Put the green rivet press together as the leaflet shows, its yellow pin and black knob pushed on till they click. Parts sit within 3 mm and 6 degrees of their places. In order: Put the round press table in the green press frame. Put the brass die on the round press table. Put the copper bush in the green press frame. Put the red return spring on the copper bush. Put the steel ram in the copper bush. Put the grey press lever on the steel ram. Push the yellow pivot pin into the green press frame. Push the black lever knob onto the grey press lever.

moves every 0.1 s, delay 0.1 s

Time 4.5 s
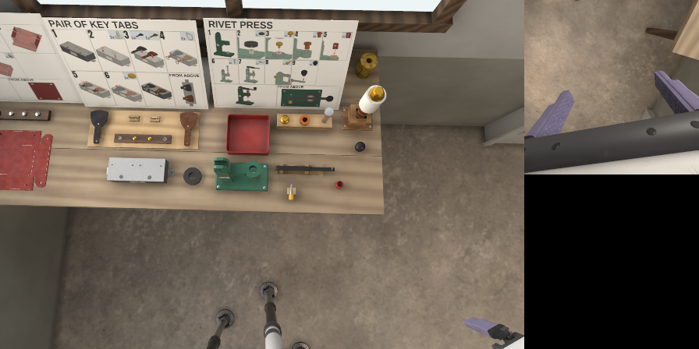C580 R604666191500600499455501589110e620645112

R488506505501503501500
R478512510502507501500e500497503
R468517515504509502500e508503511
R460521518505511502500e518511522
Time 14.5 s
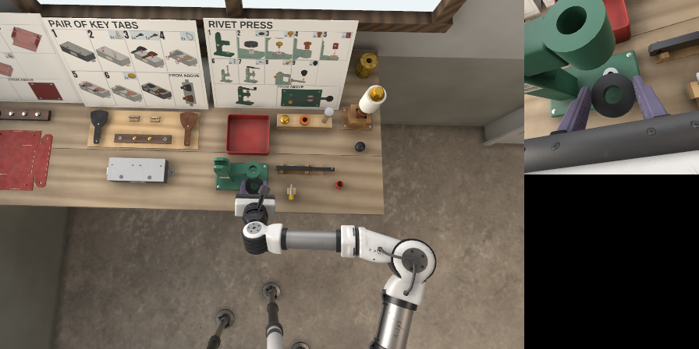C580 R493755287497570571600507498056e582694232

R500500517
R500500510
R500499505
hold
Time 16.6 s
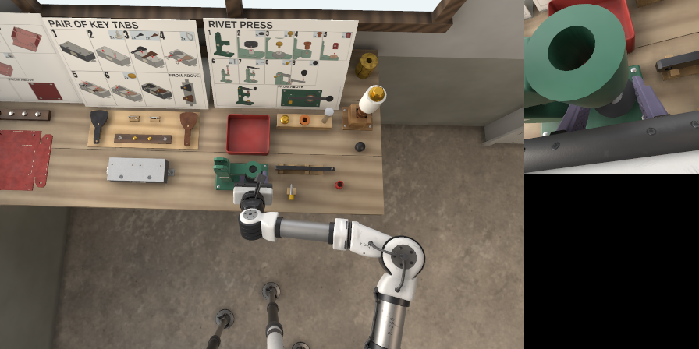C580 R492759294502570571600501497056e578696233

R500505500
R500504500
R500503500
R500502500
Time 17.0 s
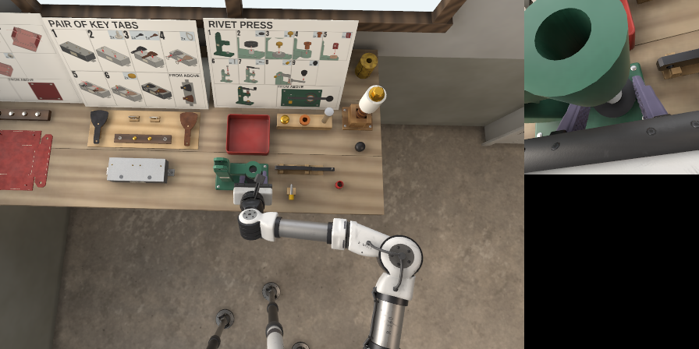C580 R492761294502570571600500497056e577697233

hold
R500501499
hold
hold
R500500500
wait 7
R500500500500500500516
hold
hold
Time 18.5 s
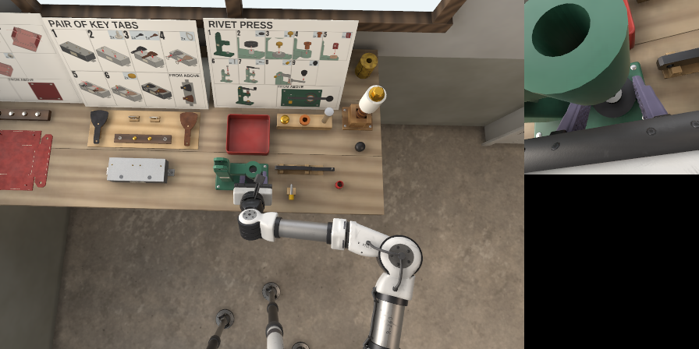C580 R492761293502570571600500497055e577697233

hold
hold
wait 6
R499500500
hold
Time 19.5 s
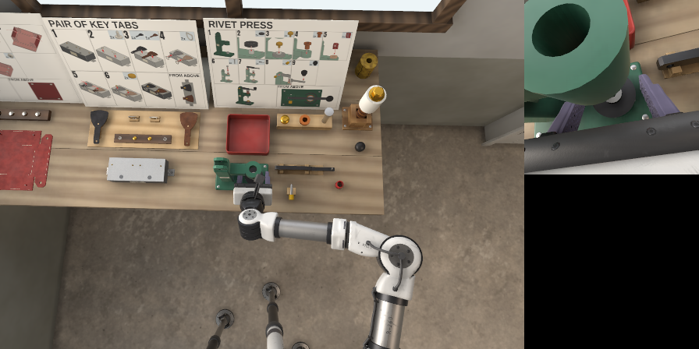C580 R492761293502570571600500497071e577697233

hold
R500500499
R500498495
R501496489
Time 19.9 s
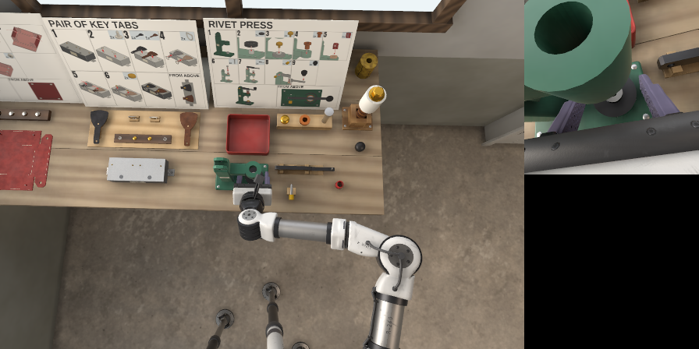C580 R492761293502570571600500497071e577697233

R500491478
R500488471499500500481
R503487473
R509489481
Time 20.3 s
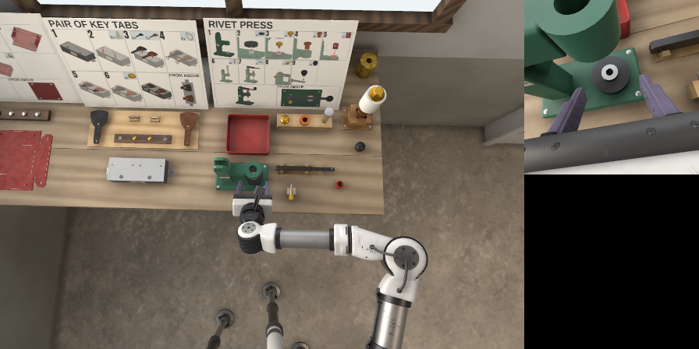C580 R493756282501570571600501498068e580694232

R520492495
R530496507e524493490
R539497517e531492486
R544497523e534492483
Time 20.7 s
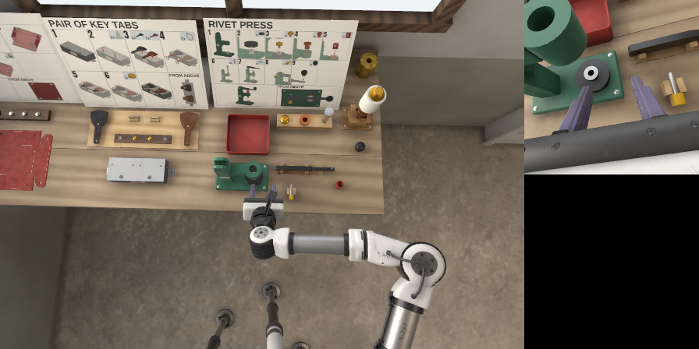C580 R504754284502570571600500497052e591691228

R544497530e531494483
R540497535501500500500e523495486
R533496541e514497491
R525495545
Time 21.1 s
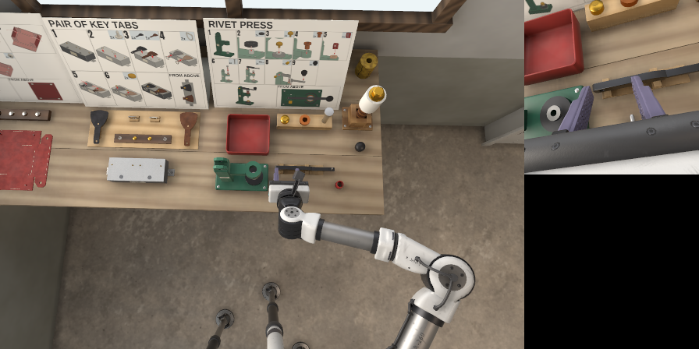C580 R521753299502570571600500497052e601689222

R513495549
R501494551
R490493548
R484493543
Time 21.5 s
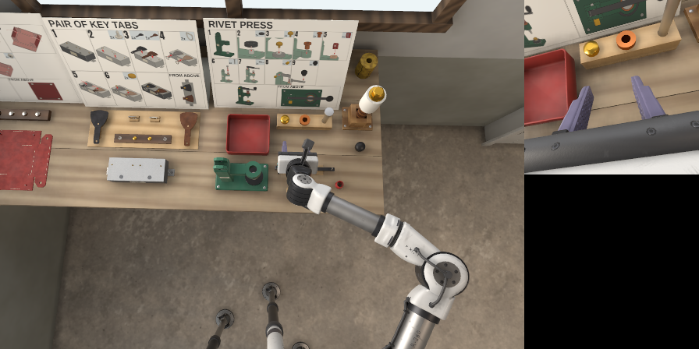C580 R523750320502571571600500497052e594691226

R483495532
R486496521e477499510
R492498510
R497499503
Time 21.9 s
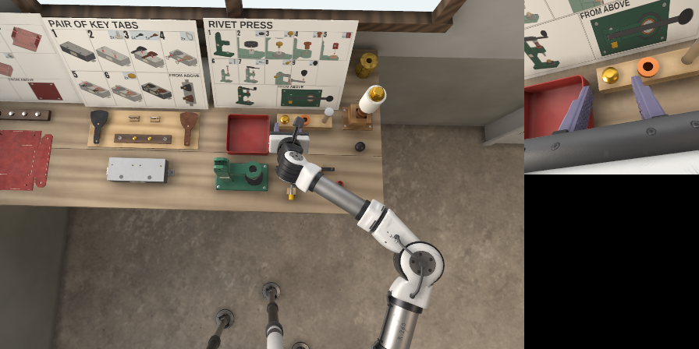C580 R518749330502571571600500497052e585691231

R499501500
R499500500
hold
hold
R500503503
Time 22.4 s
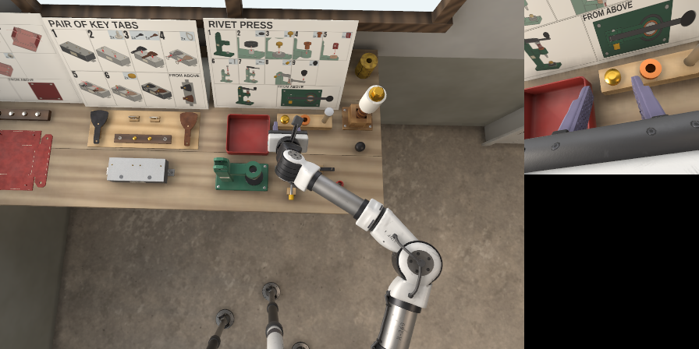C580 R517749330502570571600500497052e585691231

R500507507
R500513512
R501516516
R501517516
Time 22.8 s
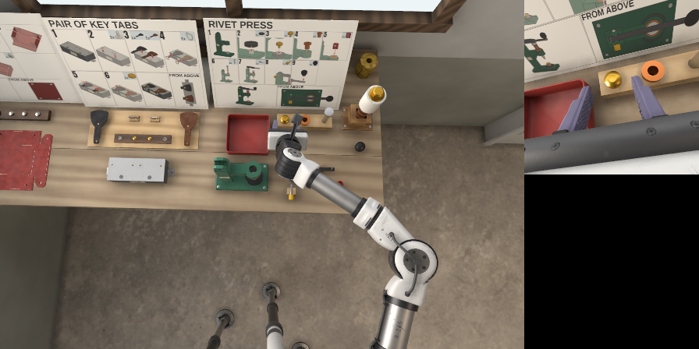C580 R517753334502571571600500497052e581695232

R500514514501501500500
R501510511
R500507507
R501503504
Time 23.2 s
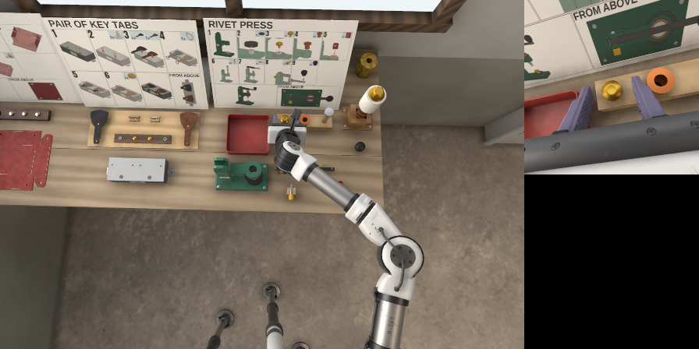C580 R518758339503570571600500497052e577698233

R500501501
hold
R500500500500500500460
R500500500500500500460
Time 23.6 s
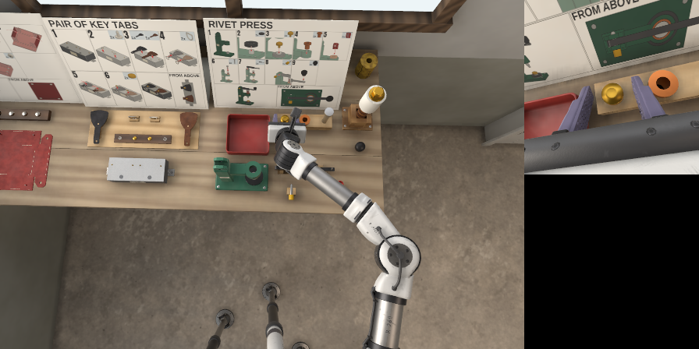C580 R518759340503570571600500497052e577699233

R500500500500500500460
R500500500500500500460
R500500500500500500465
hold
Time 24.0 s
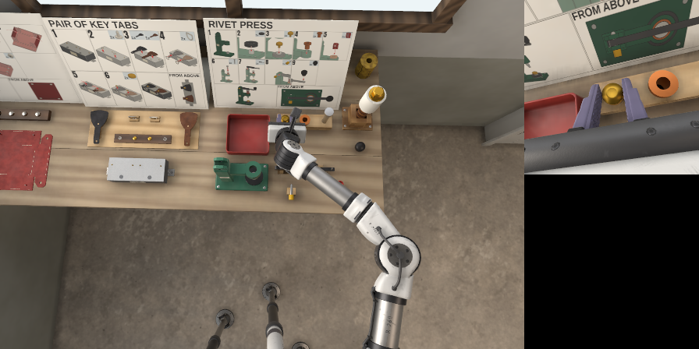C580 R518759340503570571600500497027e577699233

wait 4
R500494500
R500487499
R501479497
R502475492
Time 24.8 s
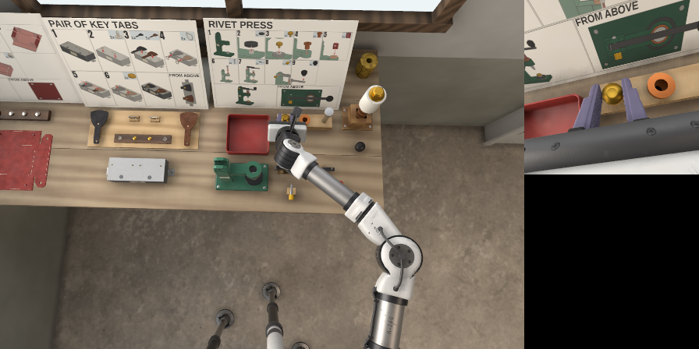C580 R518754339503570571600500497027e578696233

R505480479
R508488466
R511493456e533485486
R511494450
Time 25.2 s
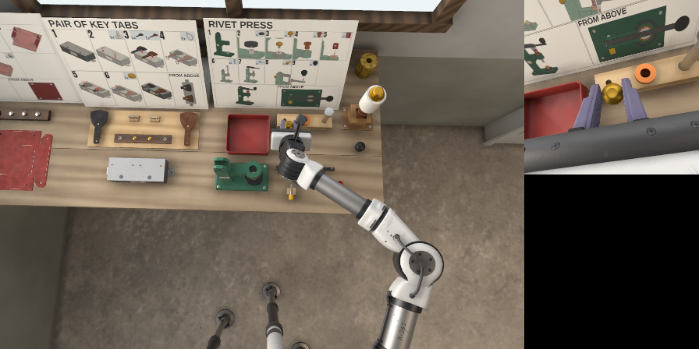C580 R521747326503570572600500497027e590690229

R507496447
R501499446499500499500
R491503447
R481505450499500500500e502495498
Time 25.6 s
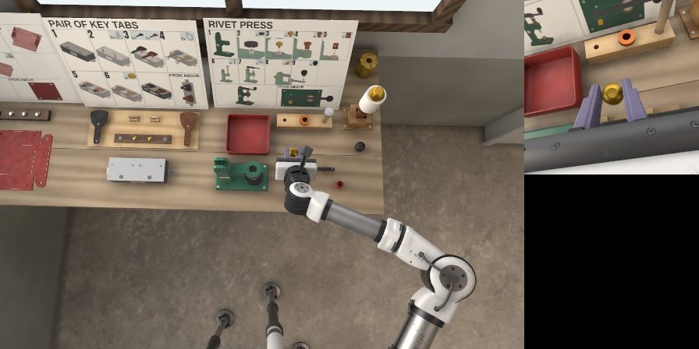C580 R522746304503570572600499497027e600687223

R471507455
R464508459
R458508465
R456505473
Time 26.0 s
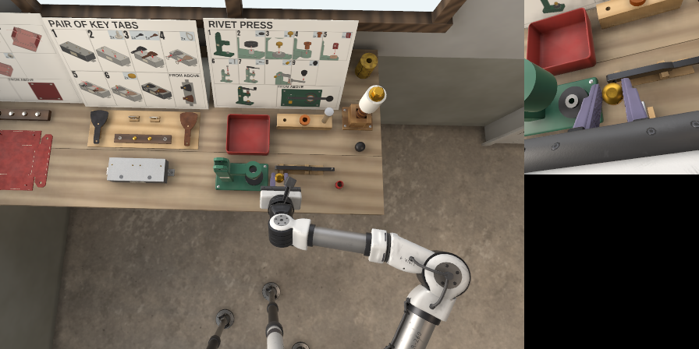C580 R508749286502570572600500497027e593688227

R459502485e463502516
R465501498
R478502513
R489503522
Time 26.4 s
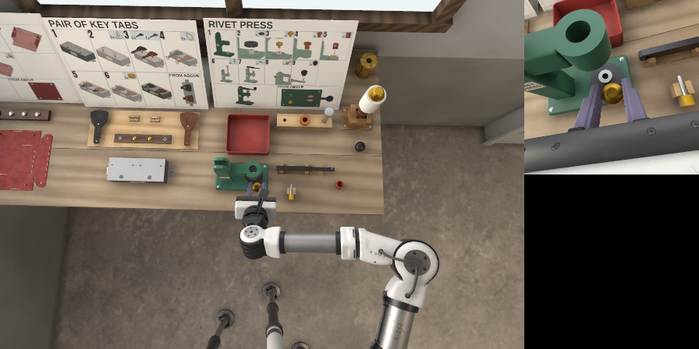C580 R493750284503570571600499496027e580689232

R497503524
R499502520
R500501513
hold
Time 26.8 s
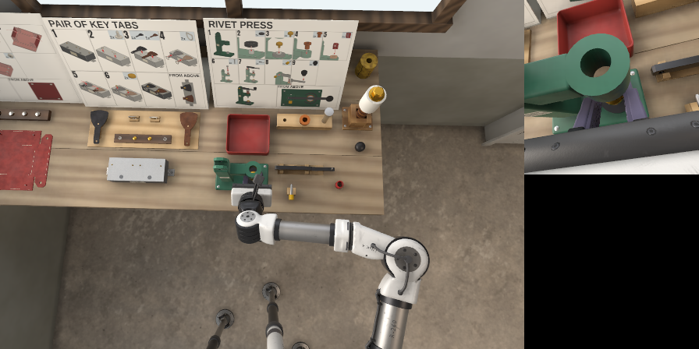C580 R492751293503570571600500497027e578691233

R501500501
hold
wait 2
R500501500
R500504500
